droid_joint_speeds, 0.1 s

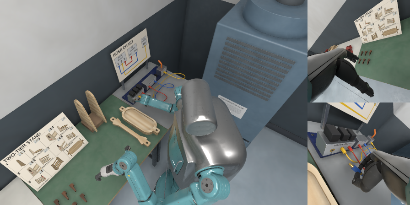R joints -13 12 29 114 -21 -101 85, 210 -540 76, 3 -6 -100, -42 -91 4, 1, tips 18 35 106, 19 57 107, 7 45 63. L joints 45 8 -41 113 11 -112 45, 469 62 286, 0 0 -100, -100 0 0, 96, tips 15 12 123, 21 -106 124, 4 -106 125. Torso joints 458. Base. Camera 294 417 1315, -9 -61 -79, -99 15 0

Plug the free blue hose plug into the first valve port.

[0.48, -0.05, -0.01, -0.58, -0.41, -0.28, 0.55, 1.00, 0.000, 0.000, 0.000, 0.000, 0.000, 0.000, 0.000, 0.000, 0.000, 0.01, -0.01, -0.01, 0.01, -0.01, -0.02, 0.01, 0.00, 0.000, 0.000, 0.000, 0.000, 0.000, 0.000, 0.000, 0.000, 0.000, -0.002, 0.000, 0.000, 0.00]
